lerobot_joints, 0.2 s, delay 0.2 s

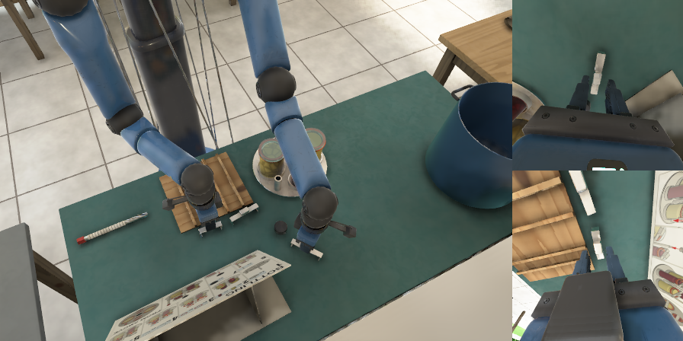R joints -13 0 103 0 -104 -67, 425 -136 71, -1 0 -100, 98 -18 -1, 32. L joints -15 40 44 0 -84 -136, 632 64 72, 0 0 -100, 47 -88 0, 32. Torso joints 715. Base. Camera 884 -264 1013, -47 30 -83, 54 84 0
{"right_j1.pos": -12.7, "right_j2.pos": 0.1, "right_j3.pos": 103.3, "right_j4.pos": 0.3, "right_j5.pos": -103.7, "right_j6.pos": -67.0, "right_grip.pos": 34, "left_j1.pos": -15.4, "left_j2.pos": 39.7, "left_j3.pos": 44.5, "left_j4.pos": -0.1, "left_j5.pos": -84.1, "left_j6.pos": -136.4, "left_grip.pos": 34, "t1.pos": 715.5, "forward.pos": 0.0, "left.pos": 0.0, "turn_left.pos": 0.0}

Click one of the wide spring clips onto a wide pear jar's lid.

{"right_j1.pos": -12.8, "right_j2.pos": 0.2, "right_j3.pos": 103.3, "right_j4.pos": 0.2, "right_j5.pos": -103.8, "right_j6.pos": -66.9, "right_grip.pos": 34, "left_j1.pos": -15.3, "left_j2.pos": 40.7, "left_j3.pos": 39.9, "left_j4.pos": 0.0, "left_j5.pos": -80.5, "left_j6.pos": -136.6, "left_grip.pos": 34, "t1.pos": 715.5, "forward.pos": 0.0, "left.pos": 0.0, "turn_left.pos": 0.0}
